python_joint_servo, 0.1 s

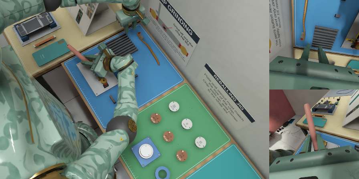R joints 48 -12 -76 45 -90 72 65, 309 229 79, -51 74 -44, 82 57 1, 19. L joints 58 29 -57 68 92 -110 -28, 547 250 102, -1 0 -100, -100 5 1, 27. Torso joints 405. Base. Camera 189 -283 990, 23 29 -93, 84 -55 3
right.servo_j([0.835, -0.217, -1.329, 0.784, -1.577, 1.263, 1.126])
right.gripper.move(0.019)
left.servo_j([1.013, 0.506, -0.991, 1.186, 1.600, -1.911, -0.491])
left.gripper.move(0.027)
torso.move(0.405)
base.move(0.000, 0.000, 0.000)

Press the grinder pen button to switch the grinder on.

right.servo_j([0.835, -0.224, -1.328, 0.763, -1.573, 1.267, 1.108])
right.gripper.move(0.000)
